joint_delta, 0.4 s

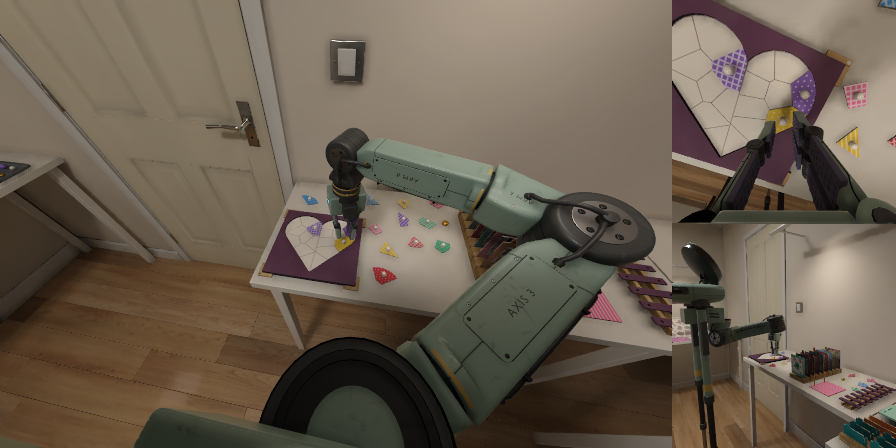R joints 53 102 -84 120 -77 88 45, 635 61 62, 0 0 -100, 38 -92 0, 21. Torso joints 610. Base. Head 10 48. Camera 234 14 538, 66 12 -74, 17 -98 0

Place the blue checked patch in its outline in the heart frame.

R459479490345474536161500 B500500500
